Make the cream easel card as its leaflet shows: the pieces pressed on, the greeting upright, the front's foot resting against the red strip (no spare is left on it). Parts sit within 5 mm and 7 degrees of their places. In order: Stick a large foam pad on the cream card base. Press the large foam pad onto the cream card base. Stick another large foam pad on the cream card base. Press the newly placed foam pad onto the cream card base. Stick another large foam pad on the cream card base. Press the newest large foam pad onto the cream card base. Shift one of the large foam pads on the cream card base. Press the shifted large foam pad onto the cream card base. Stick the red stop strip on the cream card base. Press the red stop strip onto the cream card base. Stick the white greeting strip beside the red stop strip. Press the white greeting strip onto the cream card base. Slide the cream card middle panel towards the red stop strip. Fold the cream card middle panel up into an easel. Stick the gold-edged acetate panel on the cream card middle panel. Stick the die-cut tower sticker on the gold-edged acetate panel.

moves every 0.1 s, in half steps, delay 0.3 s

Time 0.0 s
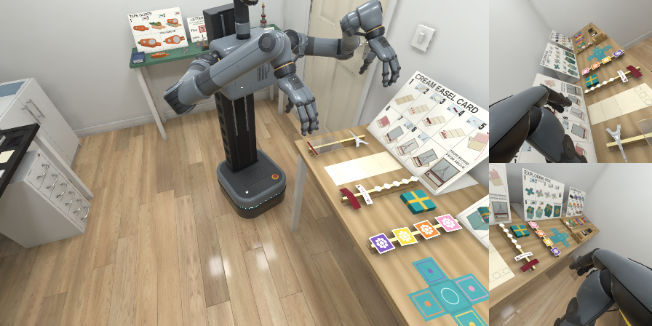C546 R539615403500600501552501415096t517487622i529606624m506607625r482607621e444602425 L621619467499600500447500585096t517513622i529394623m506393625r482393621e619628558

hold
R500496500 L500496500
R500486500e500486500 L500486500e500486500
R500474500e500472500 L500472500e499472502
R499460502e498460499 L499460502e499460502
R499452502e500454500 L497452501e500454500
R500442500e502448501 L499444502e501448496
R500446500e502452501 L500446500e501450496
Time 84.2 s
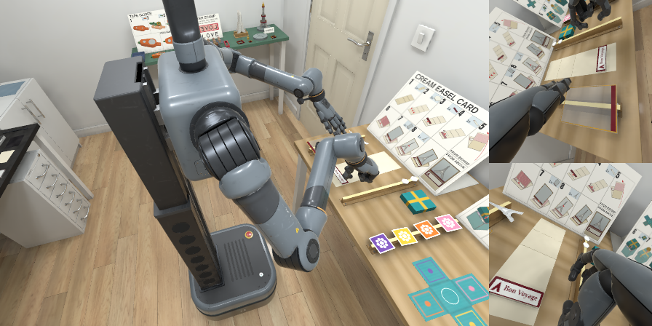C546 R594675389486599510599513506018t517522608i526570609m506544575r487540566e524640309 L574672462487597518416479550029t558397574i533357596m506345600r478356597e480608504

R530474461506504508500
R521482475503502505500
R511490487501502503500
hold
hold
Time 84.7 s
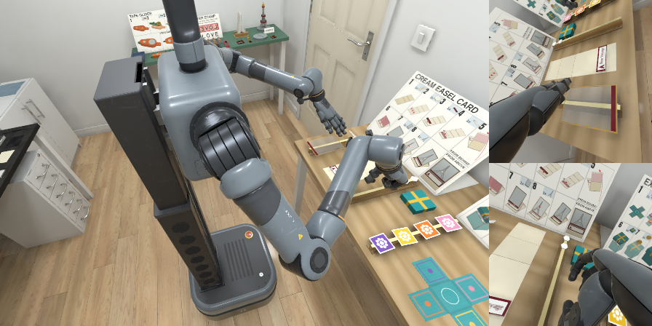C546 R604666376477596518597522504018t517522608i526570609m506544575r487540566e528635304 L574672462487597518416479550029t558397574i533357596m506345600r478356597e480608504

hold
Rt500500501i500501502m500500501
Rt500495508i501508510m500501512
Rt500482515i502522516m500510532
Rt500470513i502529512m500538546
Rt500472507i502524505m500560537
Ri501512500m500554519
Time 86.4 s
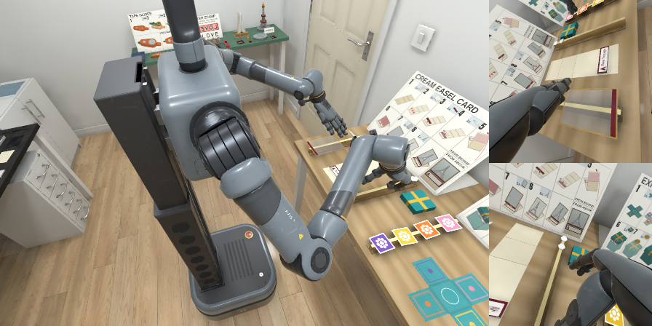C546 R605665375477596518597523503096t516488622i529606623m506607624r487540566e528635304 L575672459486597517414479546029t558397574i533357596m506345600r478356597e481610503

L518510422503466499500
L520512422500466500500
L522516423500466500500
L522518423501468498500
L524522424501468498500e543524434
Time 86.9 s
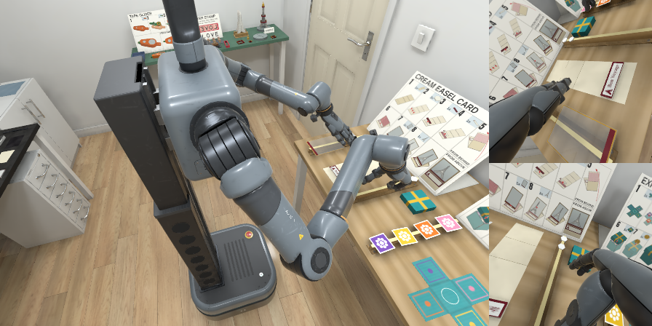C546 R605665375477596518597523503096t516488622i529606623m506607624r487540566e528635304 L579675441481597513404479521029t558397574i533357596m506345600r478356597e491621492

L526524429500468500500
L524522436500472500500
L520518448499476497500
L513514460499482497500
L508508475500488500500
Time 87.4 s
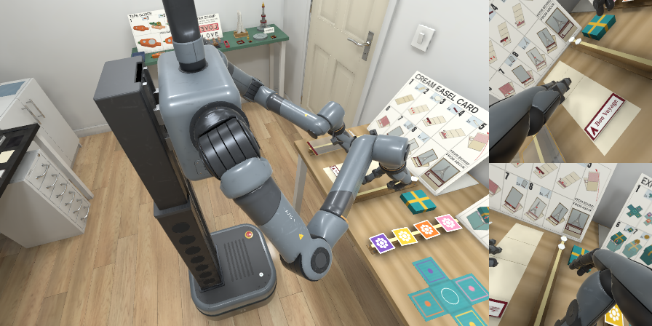C546 R605665374477596518597523503096t516488622i529606623m506607624r487540566e528634304 L585680420478597507403479490029t558397574i533357596m506345600r478356597e503628474

L504504489
hold
hold
hold
hold
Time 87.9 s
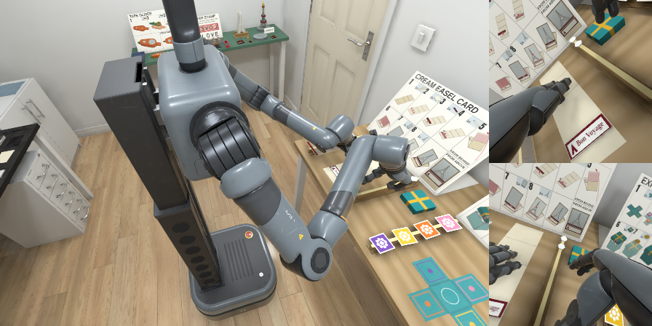C546 R605665374477596518597523503096t516488622i529606623m506607624r487540566e528634304 L589683410477597503405479475029t558397574i533357596m506345600r478356597e508631464

hold
L499498502
hold
hold
L498500499
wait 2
R501500503503502505500t500508502i499494501m500497500 L502512501
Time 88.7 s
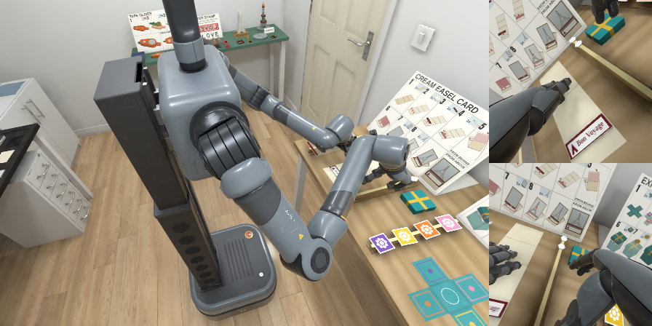C546 R605665375477596518597523503096t516488622i529606623m506607624r487540566e528634304 L589683411478597503405479476029t558397574i533357596m506345600r478356597e508631464

R503502505506504508500t500514502i499488502m500492500 L504524499
R505502510508506513500t500517501i498484501m500488500 L504534499
R506504513513508519500t500513500i499487500m500488500 L504534499
R508504515516510522500t500510500i499489500m500488500 L502528501
R507504517517510525500t500512500i499489500m500488500 L500518500
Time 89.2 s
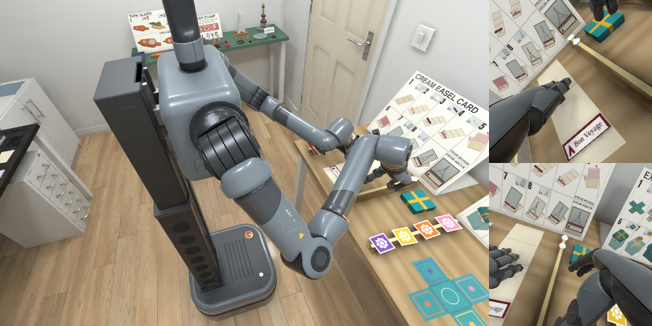C546 R605665375474594520597526502092t516494623i528600624m506604624r487540566e529635305 L589686411477597504405479476029t558397574i533357596m506345600r478356597e507631463

R508504520518512527500t500515500i499488500m500488500 L490510499
R509504518518512527500t500514500i499488500m500488500 L477506499m500502502
R509506518518512527500t500510500i499488500m500488500 L463504498m500502502e481508519
R509506518518512527500t500508500i499493500m500488500 L452502499e475508523
R507506517518512527500t500501500i499494500m500489500 L444502498m500503503
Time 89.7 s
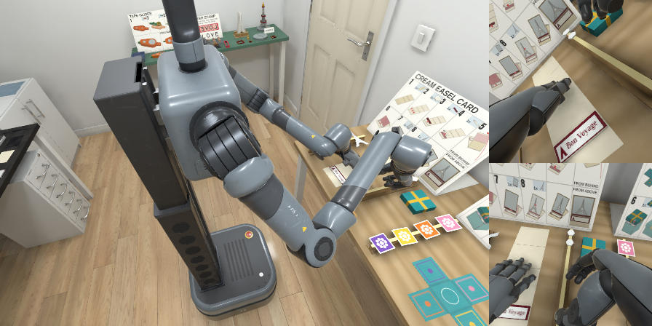C546 R606666380456581538587549498047t517517624i526578625m506583624r487540566e532635311 L588692410478598504405480476030t558397574i533357596m506344598r478356597e507632462

R506506519518512527500t500503500m500495500 L440502497m500505505
R506506519518512527500t500500499i500499500m500500499 L440502497m500505505
R506506519517512525500t501505499i500497499m500499499r500500499 L444502496
R505506516516510522500t500501500i500499500m500498500r500500501 L456504498m500504504
R506506515514510522500t500501500i500498500m500499500r500499500 L469502498m500504505
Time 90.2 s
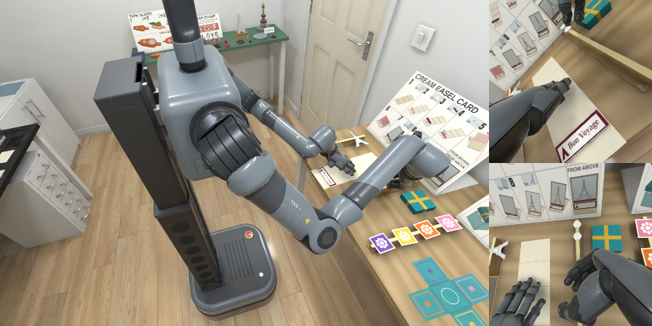C546 R608667386442560556572570500027t517525624i525567625m506568625r487540566e536634319 L575692410479598503405480476029t558397574i533357596m506346599r478356597e499635467

R505504510511508516500t500504500i500497500m500498500r500500498 L482490498
R504502508507504511500t500500501i500501500m500499500r500501500 L486480497
R501502503503502505500t500502500i500499500r500501500 L472478490m500504504
Rt500498500i500502500m500500501 L447484482m500498498e482504509
L425492477m500497497
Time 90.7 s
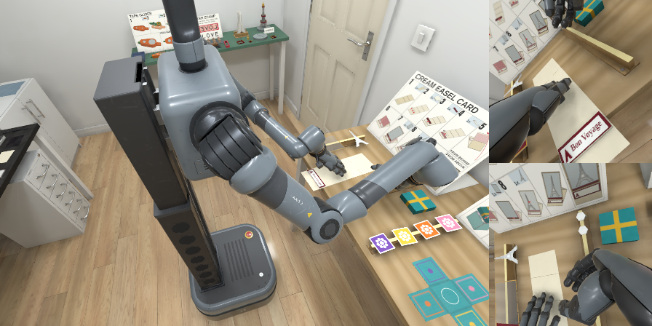C546 R609667390438540568557582504021t517528623i525564624m506567624r487540565e539633324 L567690409479598503405480476027t558397574i533357596m506349603r478356597e493637470

Rr500499501 L412498473
L409500469
L411500470
L420500473e468510500
L432502477e475508498
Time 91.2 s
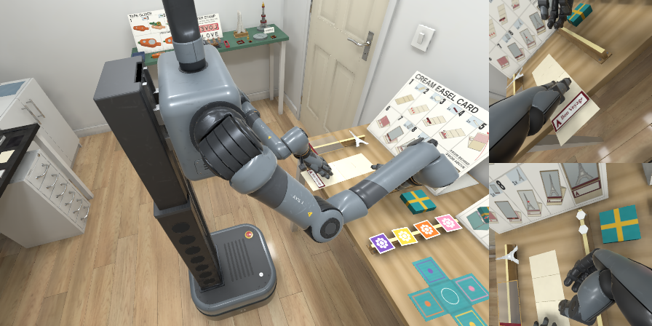C546 R609668390438539568556583504023t517527623i525566624m506567625r487540567e540633325 L549687403478598503405479476028t558397574i533357596m506348602r478356597e486639471

L449502483e480506497
L464500488e486506497
L481500494
hold
hold
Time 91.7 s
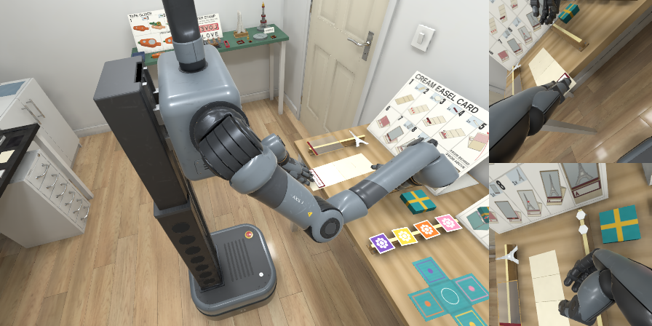C546 R609667390438539568556583504023t517527623i525566624m506567625r487540567e540633325 L531687397478598503405479476028t558397574i533357596m506348602r478356597e478642471

hold
L501508496
L501514492
L499520491
L498522493
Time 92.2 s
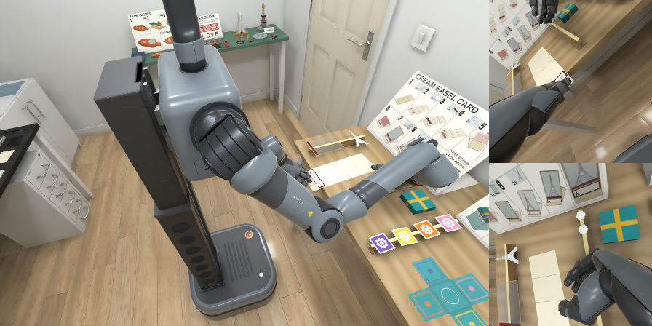C546 R610668390438539568556583504023t517527623i525566624m506567625r487540567e540633325 L530688396478597503405479476028t558397574i533357596m506348602r478356597e477643471

L499522497
L500522500
L499520502
L500516500
L500508500
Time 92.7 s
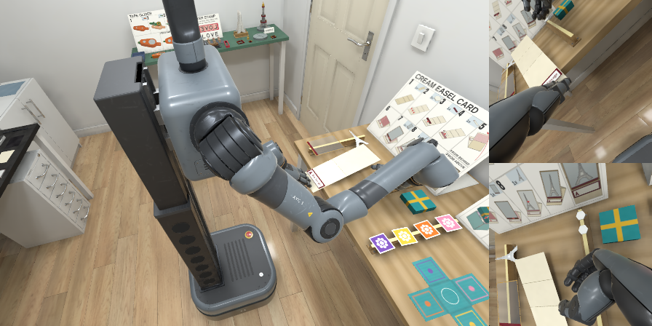C546 R610668390438539568556583504023t517527623i525566624m506567625r487540567e540633325 L530693395478597503405479476028t558397574i533357596m506347601r478356597e477644469

hold
hold
hold
R491504514501498498500
R482508530499496496500
R469514549497496495500
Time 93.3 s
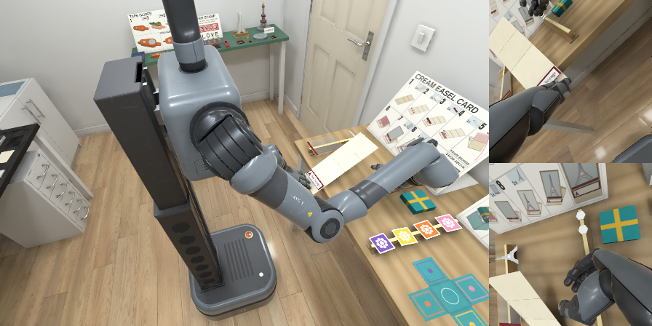C546 R610668390438539568556583504023t517527623i525566624m506567625r487540567e540633325 L530696395478597503405479476028t558397574i533357596m506347601r478356597e476644469

R459516560497494495500
R458520556499496496500
R461520546
R468518532
R478512520
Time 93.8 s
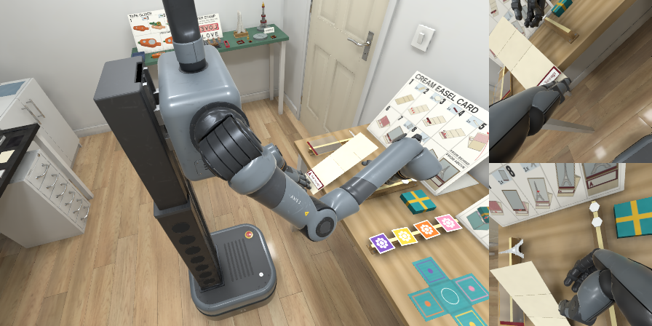C546 R603670399437542565559581505023t517527623i525566624m506567625r487540567e536636327 L530696395478597503405479476028t558397574i533357596m506347601r478356597e476644469

R490506509
hold
R500500500
hold
Rt500502500i500498500m500497500
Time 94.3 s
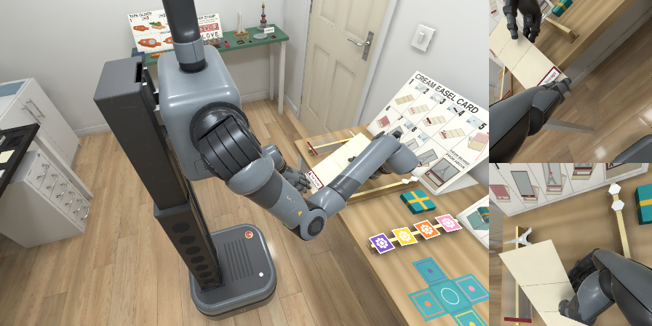C546 R596674407437542565560580506023t517527623i525566624m506567625r487540567e532639330 L530696395478597503405479476028t558397574i533357596m506347601r478356597e476644469

Rt500505500i500496500m500494500
Ri500496500
Rt500504500i500495500m500494500
Rt500504500i500495500m500494500
Ri500495500m500494500
